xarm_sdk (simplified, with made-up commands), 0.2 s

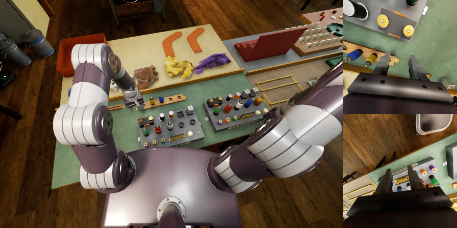R 269 -451 231, 1 -1 -100, -1 100 -1, 41. L 427 198 135, 0 -1 -100, -40 92 0, 50. Base. Head 0 62. Camera 6 -1 866, 47 0 -88, 0 -100 0
right.set_servo_cartesian([269.2, -450.7, 231.2, -179.7, 0.4, -179.7])
right.set_gripper_position(369)
left.set_servo_cartesian([426.7, 197.5, 135.2, -179.7, -0.2, -156.4])
left.set_gripper_position(448)
base.move(0.0, 0.0, 0.0)
head.move(0.0, 62.1)

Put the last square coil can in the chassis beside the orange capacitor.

right.set_servo_cartesian([269.1, -450.5, 231.2, -179.6, 0.4, -179.7])
left.set_servo_cartesian([430.6, 250.8, 129.5, -180.2, 0.2, -153.9])
base.move(-0.1, -0.2, 0.0)
head.move(-0.1, 62.1)
